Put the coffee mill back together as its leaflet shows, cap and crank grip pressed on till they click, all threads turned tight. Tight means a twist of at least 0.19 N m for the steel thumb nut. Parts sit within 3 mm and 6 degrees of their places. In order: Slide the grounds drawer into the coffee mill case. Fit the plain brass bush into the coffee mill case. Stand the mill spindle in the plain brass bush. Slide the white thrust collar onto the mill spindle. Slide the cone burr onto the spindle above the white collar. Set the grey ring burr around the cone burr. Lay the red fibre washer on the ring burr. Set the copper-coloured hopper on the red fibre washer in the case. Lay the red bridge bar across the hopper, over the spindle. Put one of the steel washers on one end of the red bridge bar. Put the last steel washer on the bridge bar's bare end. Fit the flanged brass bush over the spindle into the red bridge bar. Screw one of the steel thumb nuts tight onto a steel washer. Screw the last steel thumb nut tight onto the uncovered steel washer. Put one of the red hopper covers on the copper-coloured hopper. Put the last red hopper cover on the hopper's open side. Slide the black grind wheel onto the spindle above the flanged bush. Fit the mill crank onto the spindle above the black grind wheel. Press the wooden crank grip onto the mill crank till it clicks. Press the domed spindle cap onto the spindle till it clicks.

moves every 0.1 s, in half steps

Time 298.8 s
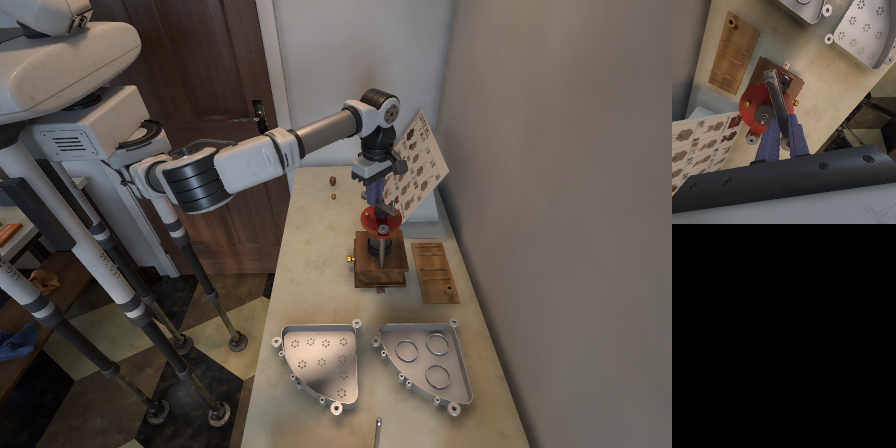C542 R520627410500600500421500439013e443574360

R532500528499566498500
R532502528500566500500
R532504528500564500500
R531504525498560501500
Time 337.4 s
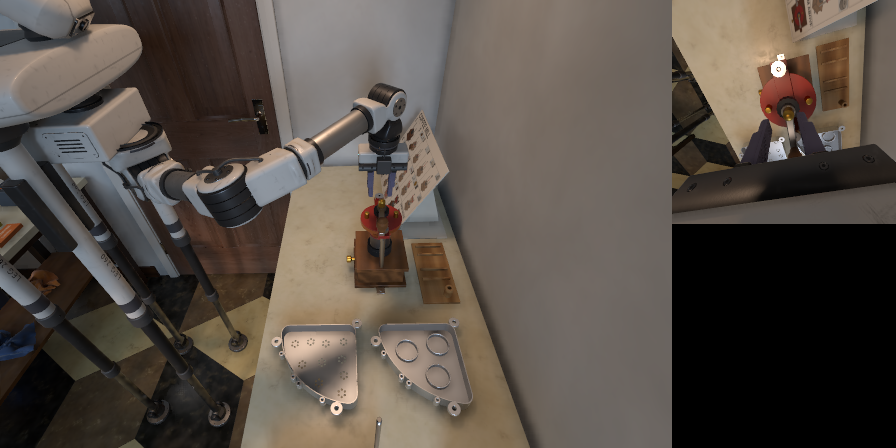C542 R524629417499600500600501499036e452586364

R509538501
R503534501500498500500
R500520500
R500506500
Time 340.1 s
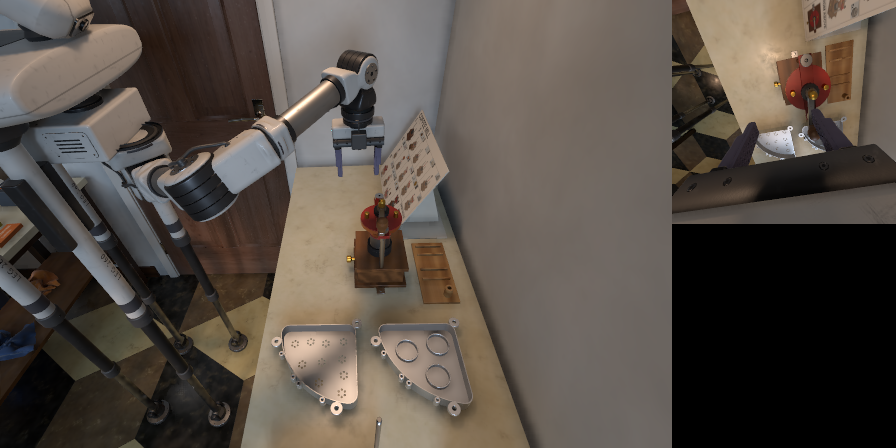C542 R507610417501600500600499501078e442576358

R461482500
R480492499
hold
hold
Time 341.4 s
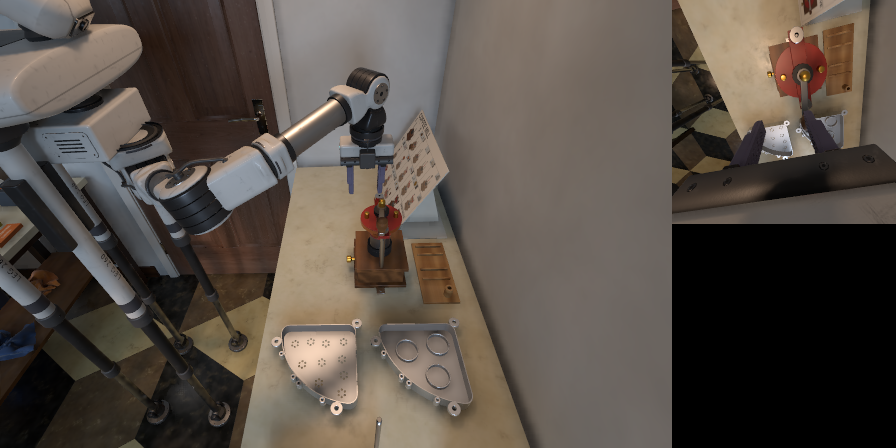C542 R515618404500600500600500499054e441580355

R559550446500502500500
R551550453500502500500
R533548468
R518544485
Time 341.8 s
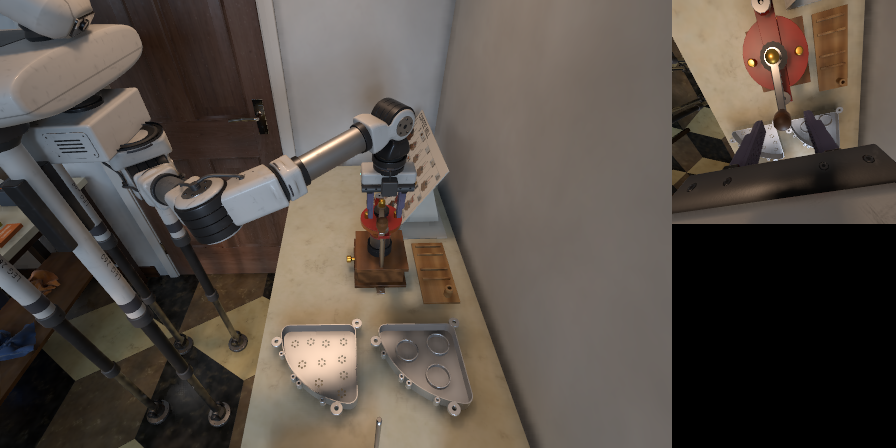C542 R524628395499600500600501498054e445587356

R507538495
R502530499
R500516500
hold
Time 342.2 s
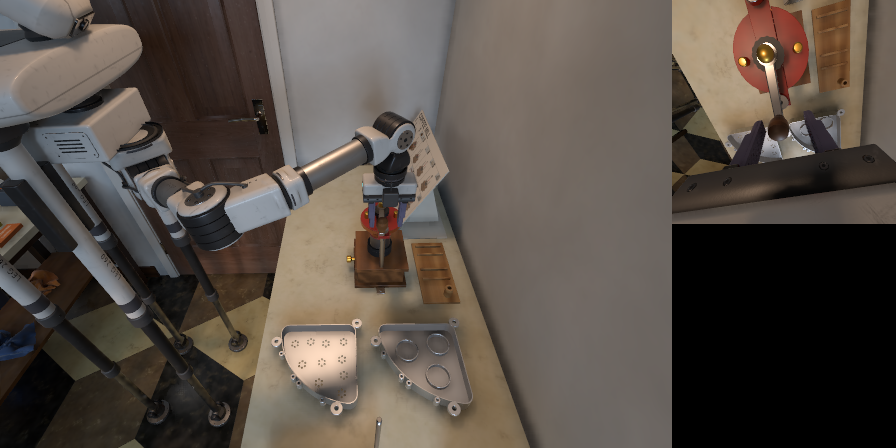C542 R524634395500600500600500498054e445590355

hold
R500500500500502500474
R500500500500502500490
hold
hold
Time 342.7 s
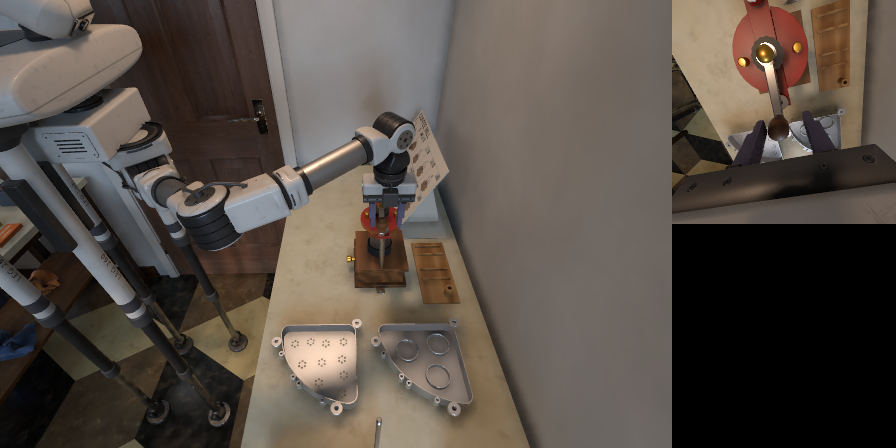C542 R524634395500600500600500497044e445590355

hold
hold
hold
R500488500
R498472501500500500536
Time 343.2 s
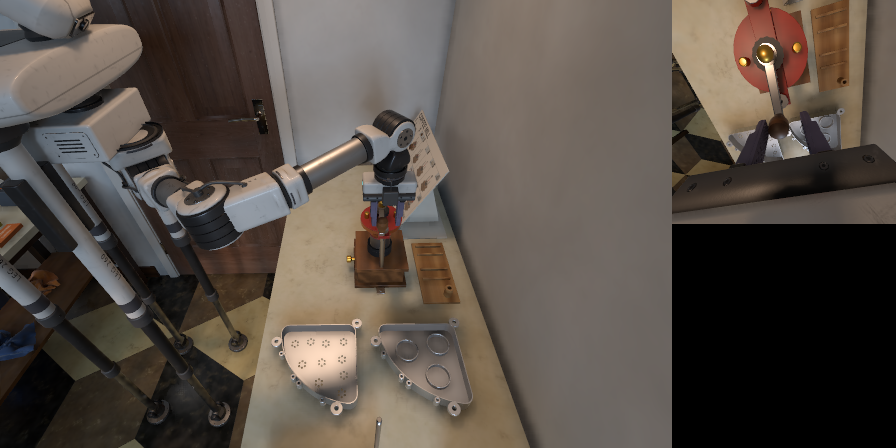C542 R524632395500600500600500497051e445589355

R493450505
R486432514
R470430528
R455438545
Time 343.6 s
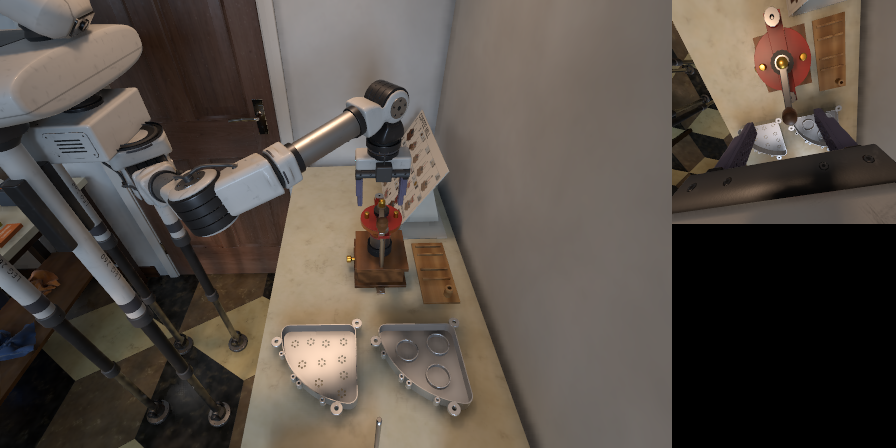C542 R520618399500600500600500497080e444583357

R445452553
R441462559
R440468557500500500500
R445472553
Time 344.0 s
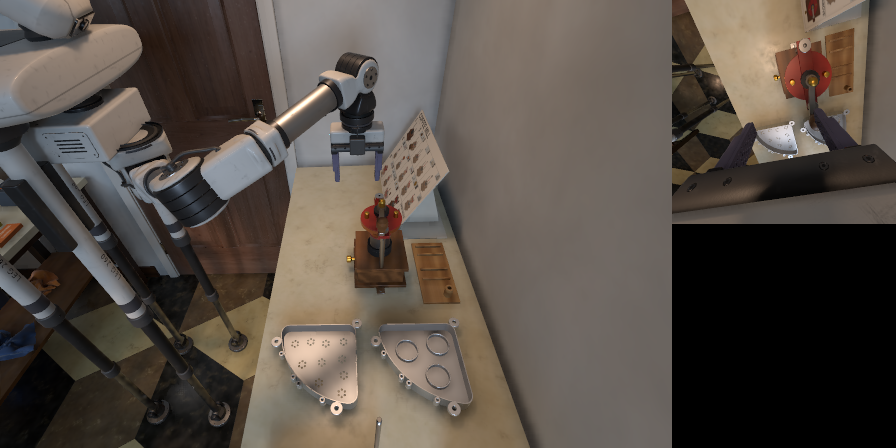C542 R507610412501600500600499497080e440577356

R459480539500500500500
R475488524
R487496511
hold
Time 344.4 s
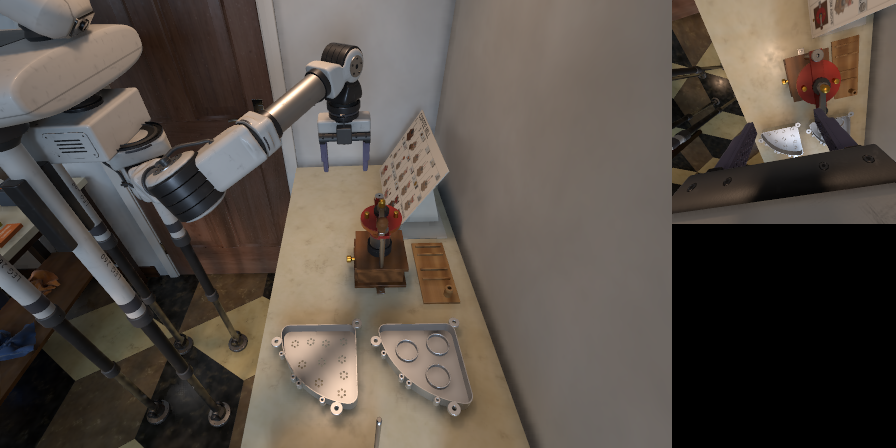C542 R502608417501600500600499497080e439574356

R500500500
hold
R502502499500500500474
R510508492
R520516480
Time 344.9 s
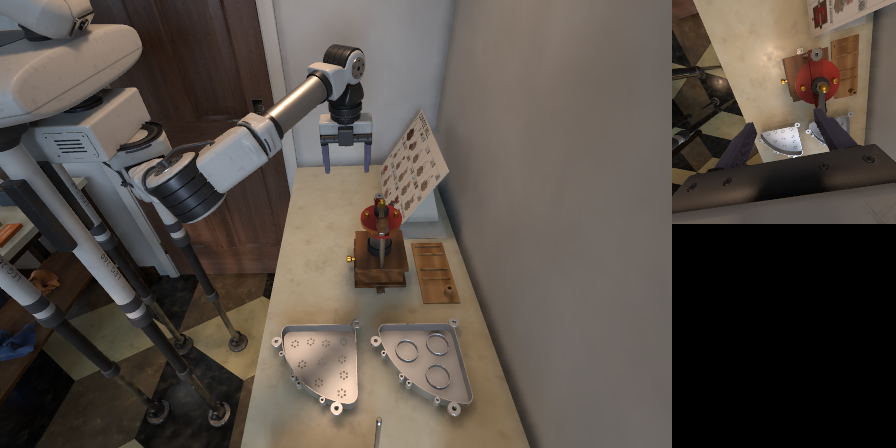C542 R503609415500600500600500497080e440575356

R537528462
R553540448
R561548441
R562550438500498500500
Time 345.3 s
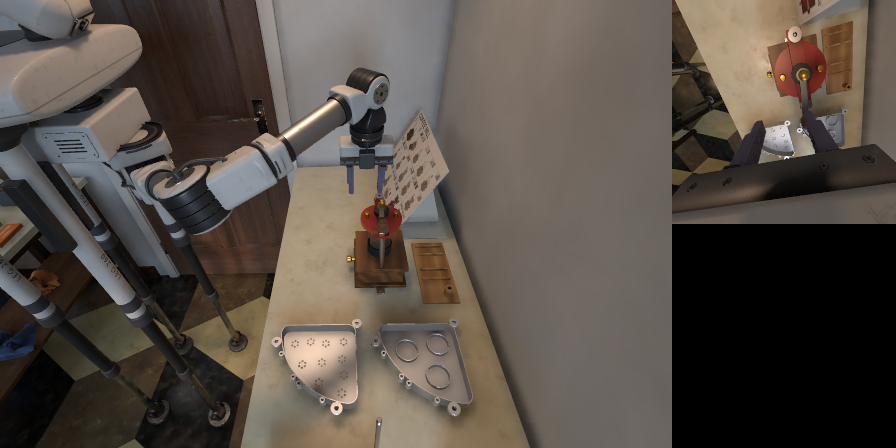C542 R515618404500600500600500497054e441580355

R558550444
R550550451500500500500
R533546468
R517544483
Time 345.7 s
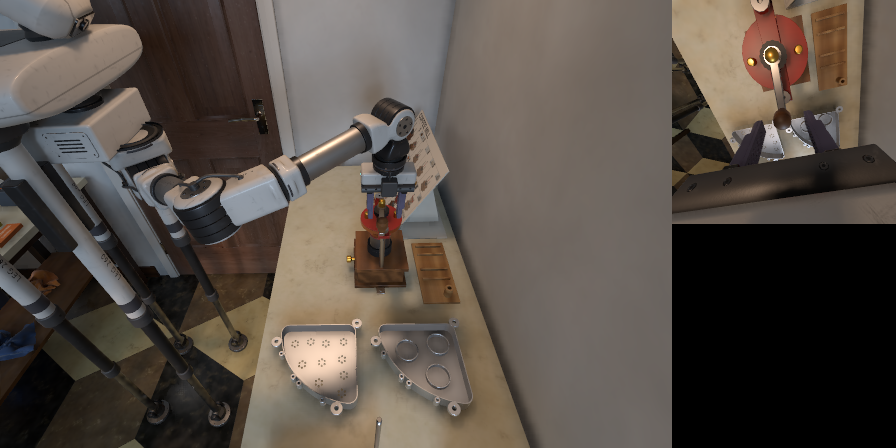C542 R524628395500600500600500498054e444586356

R506538493
R502530499
R500516500
R500506500
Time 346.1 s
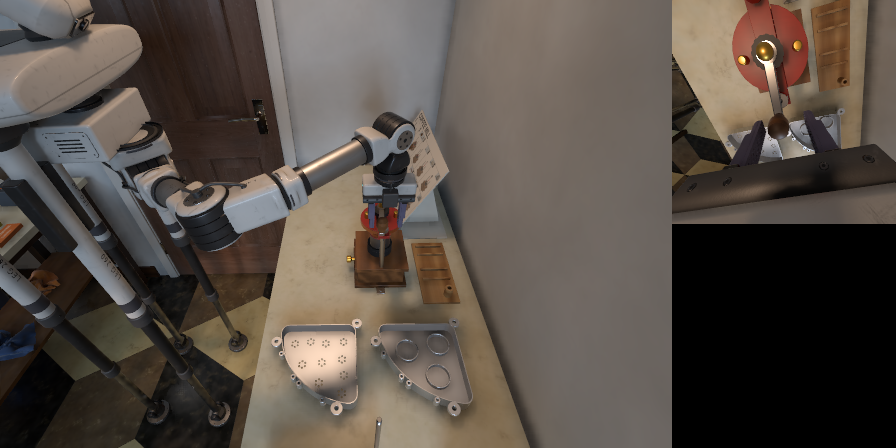C542 R524634394500600500600500498054e444590355

hold
hold
R499500498500500500474
hold
hold
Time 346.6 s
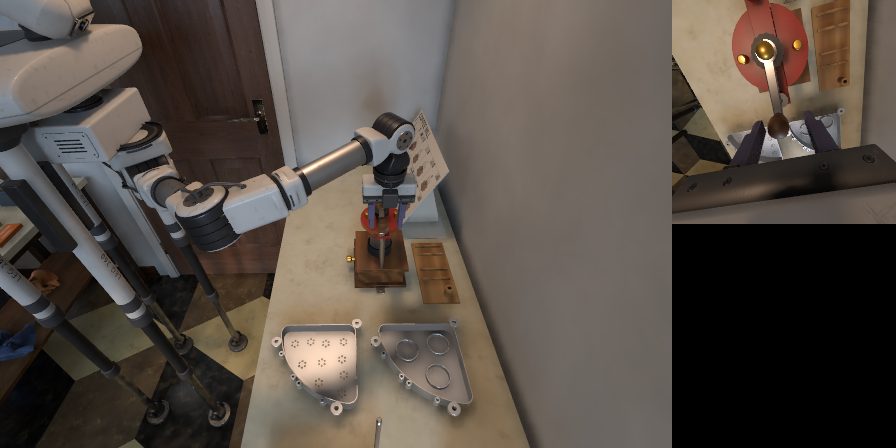C542 R524634394500600500600500498049e444590355

hold
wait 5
R500500500500500500518
hold
hold
